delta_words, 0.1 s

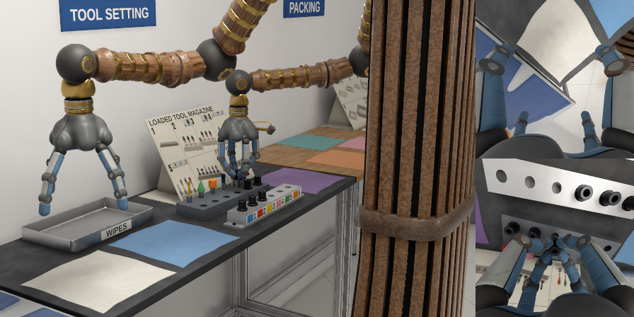R 1 542 2011, 0 100 0, -92 0 -38, 17, tips 0 -18 177, 18 0 178, 1 18 178, -19 1 178. L -333 417 1358, 0 100 0, 55 0 84, 195, tips 0 110 179, 110 0 179, 0 -110 179, -110 0 179. Base. Camera 648, 0 24 97, 100 0 0

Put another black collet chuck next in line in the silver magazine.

R right 15 up 7 near 6 tipaway 0 close 15t500523485i466501475m497464473r535499474 L right 0 tipaway 0 B500500500
